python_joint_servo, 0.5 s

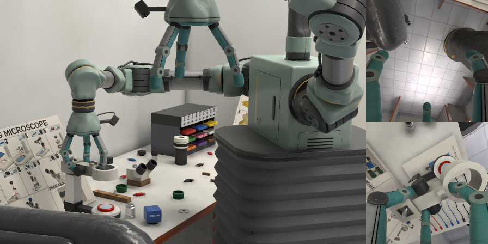R joints 87 25 -79 82 -137 123 117, 565 -129 197, 0 0 -100, 22 98 0, 55, tips 0 -32 145, 40 23 147, -27 12 144. L joints 151 50 -127 76 -119 149 -131, 427 421 505, -1 0 -100, 0 -100 0, 142, tips 0 82 147, 71 -41 147, -71 -41 147. Torso joints 334. Base. Camera 692 1380 638, -25 -95 -21, -97 25 2
right.servo_j([1.513, 0.437, -1.377, 1.436, -2.388, 2.143, 2.038])
right.gripper.move(0.055)
right.move_thumb(0.000, -0.032, 0.145)
right.move_index(0.040, 0.023, 0.147)
right.move_middle(-0.027, 0.012, 0.144)
left.servo_j([2.644, 0.867, -2.212, 1.321, -2.073, 2.593, -2.283])
left.gripper.move(0.142)
left.move_thumb(0.000, 0.082, 0.147)
left.move_index(0.071, -0.041, 0.147)
left.move_middle(-0.071, -0.041, 0.147)
torso.move(0.334)
base.move(0.000, 0.000, 0.000)

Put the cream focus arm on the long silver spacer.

right.servo_j([1.503, 0.435, -1.387, 1.459, -2.409, 2.134, 2.063])
right.gripper.move(0.041)
right.move_thumb(0.000, -0.020, 0.141)
right.move_index(0.011, 0.005, 0.138)
right.move_middle(-0.009, 0.007, 0.138)
